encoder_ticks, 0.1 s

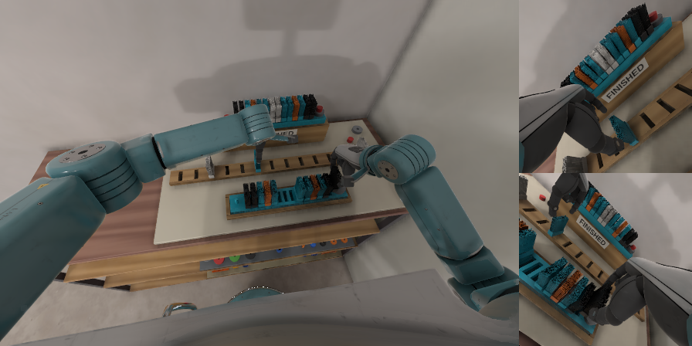R joints 6 34 -6 132 22 -88 26, 415 -278 901, 0 0 -100, 100 0 0, 29, tips 15 16 124, 15 75 125, 6 44 63. L joints 74 -1 -86 73 31 -78 78, 547 -66 894, 0 0 -100, -100 0 0, 39, tips 15 -10 125, 15 -84 125, 6 -44 74. Torso joints 326. Base. Camera 133 -11 1370, 56 -9 -82, -15 -99 0
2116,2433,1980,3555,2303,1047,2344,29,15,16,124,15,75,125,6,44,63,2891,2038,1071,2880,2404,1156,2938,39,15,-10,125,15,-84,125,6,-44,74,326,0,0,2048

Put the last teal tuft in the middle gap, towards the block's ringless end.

2089,2426,1972,3531,2281,1094,2337,14,16,32,121,17,58,122,6,44,63,2890,2038,1070,2879,2402,1157,2938,39,15,-10,124,15,-84,125,6,-44,74,326,0,0,2048
